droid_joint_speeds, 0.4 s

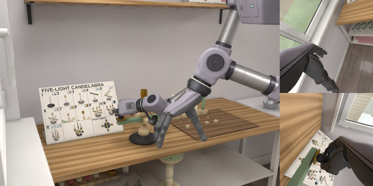R joints 11 -3 43 -123 -31 59, 565 -267 166, 39 -82 -41, 91 42 3, 22, tips 15 29 124, 22 66 125, 5 66 125, -12 43 56, -28 40 51. L joints -22 10 132 0 -82 0, 317 326 304, -15 17 -97, -99 4 16, 96, tips 15 12 123, 26 -105 124, 5 -106 125, -16 -106 122, -40 -102 103. Torso joints 790. Base. Camera 384 1024 618, 7 -96 -26, -100 -7 0

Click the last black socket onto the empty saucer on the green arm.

[0.01, 0.00, -0.03, -0.03, -0.01, 0.03, 0.93, -0.004, 0.000, 0.002, 0.000, 0.000, 0.000, 0.000, 0.000, 0.000, 0.000, 0.000, 0.000, 0.000, 0.000, 0.000, 0.00, 0.00, 0.00, 0.00, 0.00, 0.00, 0.00, 0.000, 0.000, 0.000, 0.000, 0.000, 0.000, 0.000, 0.000, 0.000, 0.000, 0.000, 0.000, 0.000, 0.000, 0.000, 0.000, 0.000, 0.000, 0.000]
